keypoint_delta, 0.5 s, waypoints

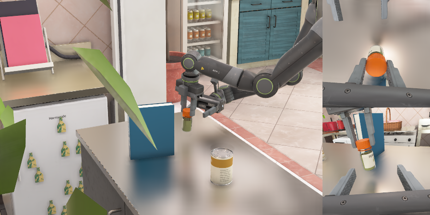R 135 782 2039, -65 10 -75, -75 0 66, 82. L 96 742 1948, -5 100 7, 66 8 -74, 38. Camera 1728, 0 35 94, 100 1 0

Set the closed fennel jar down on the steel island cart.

R500499498 L535516399512497505506505468
